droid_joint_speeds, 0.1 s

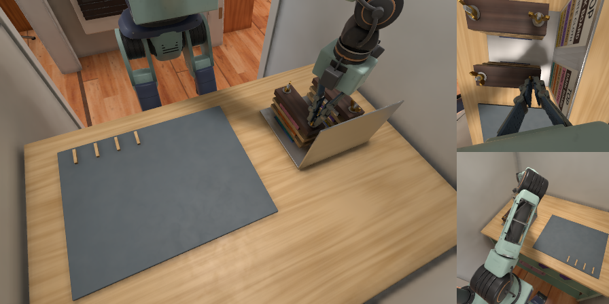R joints 2 58 43 76 -40 61 -64, 587 229 132, 0 1 -100, 94 34 0, 8. Torso joints 411. Base. Camera 862 -169 605, -47 26 -84, 41 91 5

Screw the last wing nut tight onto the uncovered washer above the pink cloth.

[-0.18, -0.07, -0.27, -0.05, 0.22, -0.01, 1.05, 0.94, 0.000, 0.000, 0.000, 0.00]
